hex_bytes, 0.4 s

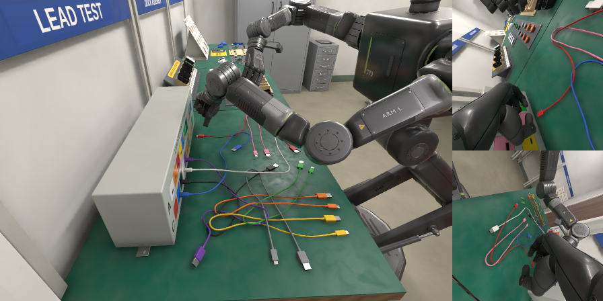R 77 311 865, -40 91 -9, 21 0 -98, 9, tips 17 30 106, 18 64 108, 7 44 75, -10 40 66, -21 39 60. L -81 376 717, -41 91 -2, 4 0 -100, 5, tips 18 -32 106, 18 -62 108, 6 -43 74, -10 -40 66, -21 -39 59. Base. Camera 431, -1 56 83, 100 2 0

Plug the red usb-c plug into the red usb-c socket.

8078017FF800800800E708008008008008008008008008008008008008008008008607EC90D8558028D3F18800800800800800800800800800800800800800800800800800800
